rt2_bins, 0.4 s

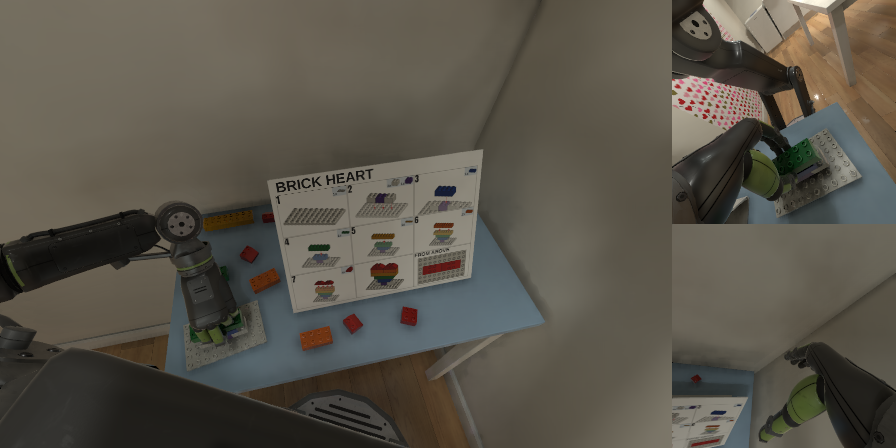R 585 -109 549, -1 0 -100, 100 0 -1, 96, tips 15 -12 123, 21 106 124, 4 106 125, -13 107 122, -28 104 102. L 221 293 65, -1 0 -100, 80 60 -1, 27, tips 15 -25 124, 24 -66 125, 6 -67 125, -10 -43 56, -22 -42 51. Base. Camera 94 20 651, 58 15 -80, 25 -97 0

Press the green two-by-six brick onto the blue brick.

0 128 127 128 128 128 128 0 128 128 128 128 128 128 128 128 128 128 128 128 128 128 128 128 127 118 128 128 128 228 131 105 115 126 141 122 127 141 122 128 128 129 128 128 128 128 128 128
